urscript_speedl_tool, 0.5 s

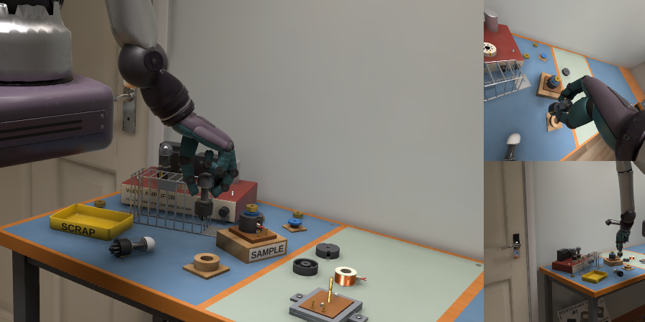R -38 345 1108, 0 100 -1, 96 0 28, 19, tips 15 27 124, 24 61 125, 6 62 126, -10 43 56, -22 42 51. Camera 473, 2 26 97, 100 -7 0

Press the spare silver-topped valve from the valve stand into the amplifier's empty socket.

speedl(in_tool([0.086, 0.020, -0.040, 0.00, 0.00, -0.69]), a=5)
rq_move(242)
set_thumb([0.000, 0.000, 0.000])
set_index([0.000, 0.000, 0.000])
set_middle([0.000, -0.001, -0.002])
set_ring([0.000, 0.000, 0.000])
set_little([0.000, 0.000, 0.000])
